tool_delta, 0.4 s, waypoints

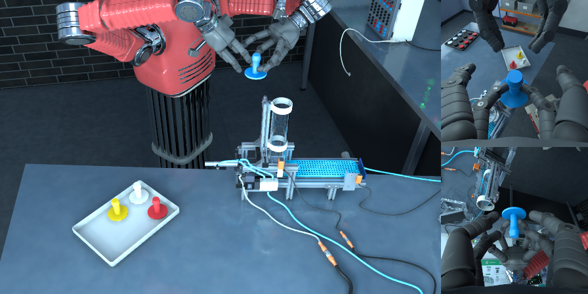R 43 601 1071, 50 82 28, -49 0 87, 46, tips 18 -31 147, 18 31 147, -18 31 147, -18 -31 147. L 100 624 1100, -73 53 -42, -50 0 87, 126, tips 18 75 146, 18 -70 148, -18 -15 149, -18 15 149. Camera 1081, 0 66 76, 100 0 0

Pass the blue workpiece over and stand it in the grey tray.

R481500533500500500500t500500500i500500499m500500499r500500499 L499500499500500500500t500499500i500500500m500513496r500487495
